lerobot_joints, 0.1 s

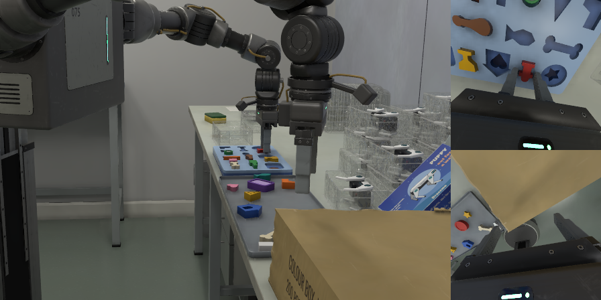R joints 109 22 -113 86 -75 19 153, 582 -206 204, 0 0 -100, 0 -100 0, 110. L joints 89 78 -113 69 -68 8 102, 379 706 41, 0 0 -100, -34 94 0, 33. Torso joints 689. Camera 656 -1138 452, -21 95 -22, 98 22 2
{"right_j1.pos": 109.3, "right_j2.pos": 21.8, "right_j3.pos": -113.5, "right_j4.pos": 86.5, "right_j5.pos": -75.1, "right_j6.pos": 18.8, "right_j7.pos": 153.5, "right_grip.pos": 100, "left_j1.pos": 88.8, "left_j2.pos": 78.3, "left_j3.pos": -112.8, "left_j4.pos": 69.2, "left_j5.pos": -67.5, "left_j6.pos": 8.1, "left_j7.pos": 102.1, "left_grip.pos": 30, "t1.pos": 689.1}

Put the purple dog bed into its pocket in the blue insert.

{"right_j1.pos": 109.3, "right_j2.pos": 21.8, "right_j3.pos": -113.5, "right_j4.pos": 86.5, "right_j5.pos": -75.1, "right_j6.pos": 18.8, "right_j7.pos": 153.5, "right_grip.pos": 100, "left_j1.pos": 89.2, "left_j2.pos": 78.5, "left_j3.pos": -112.7, "left_j4.pos": 69.3, "left_j5.pos": -68.0, "left_j6.pos": 8.0, "left_j7.pos": 102.0, "left_grip.pos": 38, "t1.pos": 689.1}
